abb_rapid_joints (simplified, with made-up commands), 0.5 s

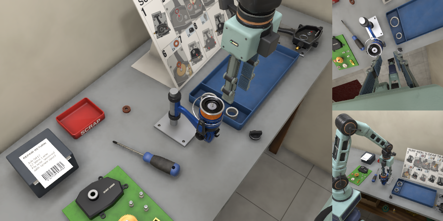R joints 30 14 4 125 -1 41 -23, 369 -167 219, 1 0 -100, -4 -100 0, 43. Torso joints 443. Base. Camera 138 285 746, 44 -44 -78, -72 -69 -2
MoveAbsJ [29.8,13.8,3.7,125.0,-0.8,40.9,-23.4], v10, fine, tool0;
g_MoveTo 43.4;
Set_torso [442.6];
Set_base [0.0,0.0,0.0];

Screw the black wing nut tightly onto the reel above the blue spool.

MoveAbsJ [40.7,20.9,1.7,127.4,-0.7,31.4,-46.0], v300, fine, tool0;
g_MoveTo 43.6;
